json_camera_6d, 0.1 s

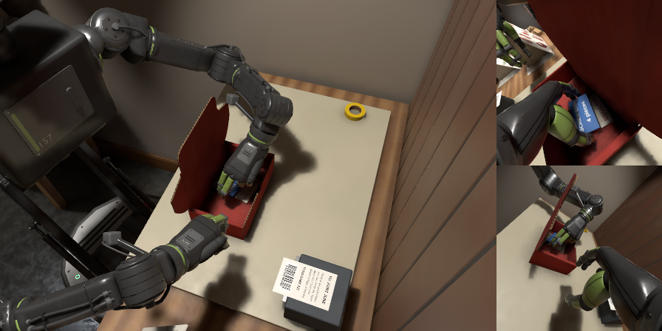R -83 160 830, 19 39 90, 56 -80 23, 60, tips 15 9 124, 23 85 126, 6 84 125, -10 40 66, -22 39 59. L -32 35 1024, -9 49 86, 57 -68 45, 80, tips 15 -1 125, 24 -96 126, 6 -97 126, -10 -43 56, -22 -42 50. Base. Camera 895, -3 -58 -81
{"right": {"position": [-0.083, 0.160, 0.830], "rotation": [-0.808, -0.463, 0.365, 0.560, -0.797, 0.227], "gripper": 0.060, "thumb": [0.015, 0.009, 0.124], "index": [0.023, 0.085, 0.126], "middle": [0.006, 0.084, 0.125], "ring": [-0.010, 0.040, 0.066], "little": [-0.022, 0.039, 0.059]}, "left": {"position": [-0.032, 0.035, 1.024], "rotation": [-0.813, -0.540, 0.219, 0.575, -0.682, 0.452], "gripper": 0.080, "thumb": [0.015, -0.001, 0.125], "index": [0.024, -0.096, 0.126], "middle": [0.006, -0.097, 0.126], "ring": [-0.010, -0.043, 0.056], "little": [-0.022, -0.042, 0.050]}, "base": [0.000, 0.000, 0.000]}

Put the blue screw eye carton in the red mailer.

{"right": {"position": [-0.083, 0.160, 0.830], "rotation": [-0.808, -0.463, 0.365, 0.560, -0.797, 0.227], "gripper": 0.060, "thumb": [0.015, 0.009, 0.124], "index": [0.023, 0.085, 0.126], "middle": [0.006, 0.085, 0.125], "ring": [-0.010, 0.040, 0.065], "little": [-0.022, 0.039, 0.059]}, "left": {"position": [-0.032, 0.035, 1.024], "rotation": [-0.813, -0.539, 0.219, 0.574, -0.683, 0.451], "gripper": 0.093, "thumb": [0.014, 0.007, 0.125], "index": [0.024, -0.100, 0.126], "middle": [0.006, -0.101, 0.126], "ring": [-0.010, -0.042, 0.060], "little": [-0.021, -0.040, 0.053]}, "base": [0.000, 0.000, 0.000]}
